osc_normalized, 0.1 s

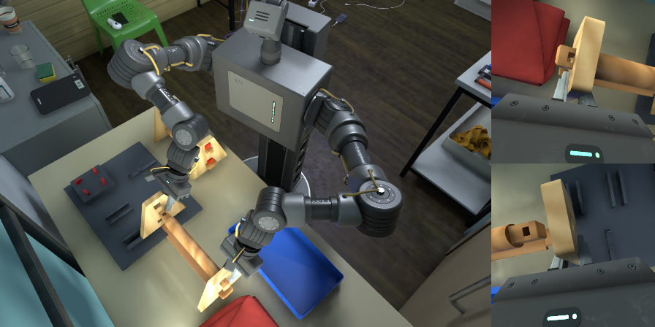R 555 -38 911, 49 -10 -87, -19 -98 0, 18. L 612 257 912, 48 -13 -87, -19 -98 4, 18. Base. Camera 810 467 1880, -45 -34 -83, -60 80 0

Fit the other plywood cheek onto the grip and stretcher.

[0.000, 0.000, 0.000, 0.000, 0.000, 0.000, 1.00, 0.000, 0.000, 0.000, 0.000, 0.000, 0.000, 0.98, 0.000, 0.000, 0.000]
